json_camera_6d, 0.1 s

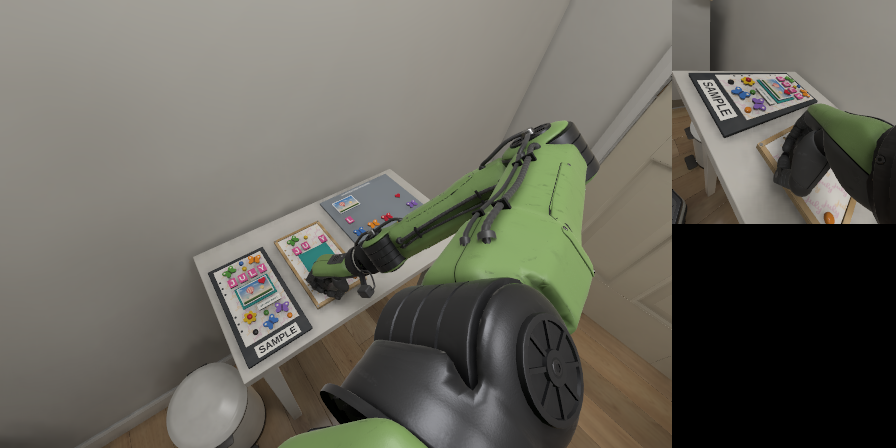R -27 168 690, -10 75 65, -90 -35 26, 1, tips 17 34 107, 18 57 109, 7 44 74, -10 40 66. Base. Head -51 48. Camera 625, 0 -67 -75
{"arm": {"position": [-0.027, 0.168, 0.690], "rotation": [-0.421, 0.563, -0.711, -0.901, -0.348, 0.259], "gripper": 0.001, "thumb": [0.017, 0.034, 0.107], "index": [0.018, 0.057, 0.109], "middle": [0.007, 0.044, 0.074], "ring": [-0.010, 0.040, 0.066]}, "base": [0.000, 0.000, 0.000], "head": [-0.893, 0.841]}

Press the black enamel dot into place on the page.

{"arm": {"position": [-0.026, 0.169, 0.691], "rotation": [-0.423, 0.563, -0.710, -0.900, -0.349, 0.261], "gripper": 0.000, "thumb": [0.018, 0.038, 0.104], "index": [0.019, 0.052, 0.105], "middle": [0.007, 0.044, 0.071], "ring": [-0.010, 0.040, 0.063]}, "base": [0.000, 0.000, 0.000], "head": [-0.891, 0.841]}
